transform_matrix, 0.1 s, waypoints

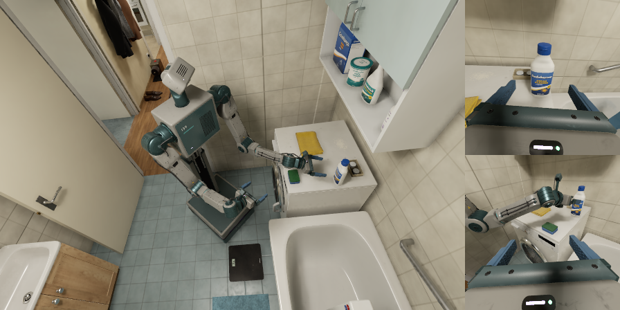R 532 -1 225, 2 94 -34, 100 -2 0, 110. L 716 385 166, 74 60 -31, 63 -78 0, 110. Camera 959 -436 1305, -51 38 -77, 72 67 -14
right matrix: 0.004 1.000 0.019 0.532 0.339 -0.019 0.941 -0.001 0.941 0.003 -0.339 0.225; gripper: 0.110
left matrix: 0.241 0.626 0.742 0.716 0.191 -0.780 0.596 0.385 0.952 -0.002 -0.307 0.166; gripper: 0.110

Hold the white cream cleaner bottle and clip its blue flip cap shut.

done
